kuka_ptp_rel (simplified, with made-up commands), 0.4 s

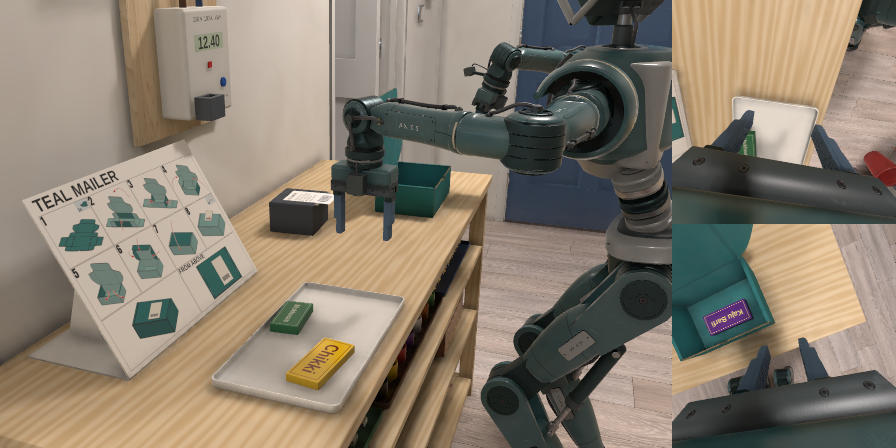R joints 89 66 -79 132 78 -89 65, 403 -241 179, 34 0 -94, 0 -100 0, 40. L joints 71 92 -71 105 91 -91 -72, 356 494 134, 0 0 -100, -100 -9 0, 81. Torso joints 339. Base. Camera -172 1509 556, 47 -81 -34, -87 -50 0

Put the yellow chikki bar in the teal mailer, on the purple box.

R: PTP_REL {A1 0.29, A2 -0.05, A3 0.20, A4 -0.07, A5 0.38, A6 -0.27, A7 -0.05}
L: PTP_REL {A1 0.30, A2 3.64, A3 -2.04, A4 -14.62, A5 0.90, A6 1.46, A7 -18.97}
SET_torso({t1 -2.3})
